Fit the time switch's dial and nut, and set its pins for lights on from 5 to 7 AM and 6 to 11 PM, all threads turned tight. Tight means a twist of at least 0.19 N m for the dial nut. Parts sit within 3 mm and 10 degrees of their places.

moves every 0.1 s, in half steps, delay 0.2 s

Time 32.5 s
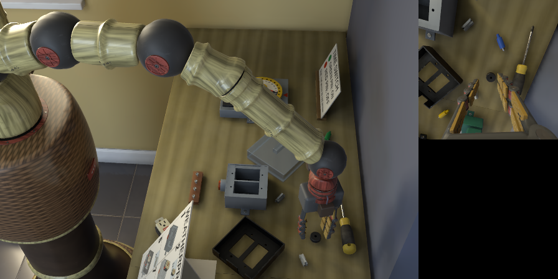C549 R552788425500600500598500519048e469655445

R502526504
R496518502
R496510500
hold
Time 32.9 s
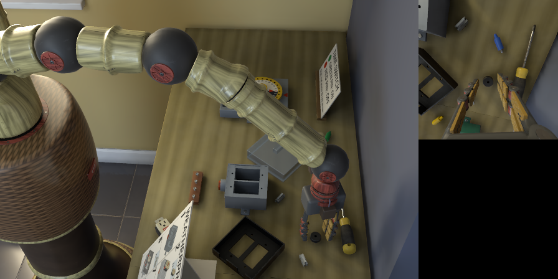C549 R554794427500600500598500519048e470661445

hold
R498496501500500500477
hold
hold
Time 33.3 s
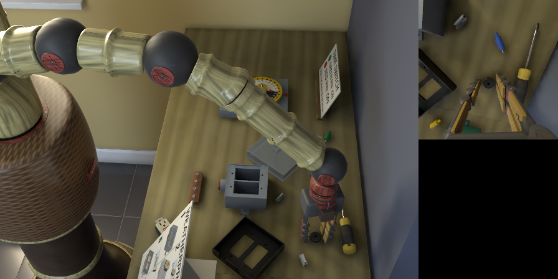C549 R553796427500600500598500519040e470662445

hold
hold
hold
hold
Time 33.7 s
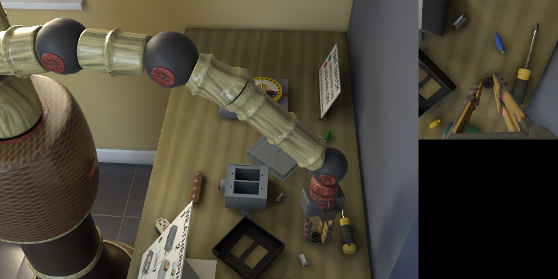C549 R554796427500600500598500519026e471662445

hold
hold
hold
R497482499
R497462499499500498500
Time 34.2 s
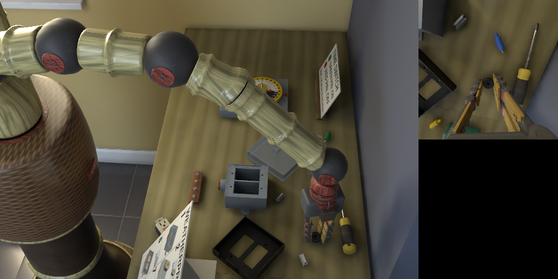C549 R554796427500600500598500519026e471662445

R498432501497496488500
R496410506494492478500
R491396524494488472500
R488396545496486471500
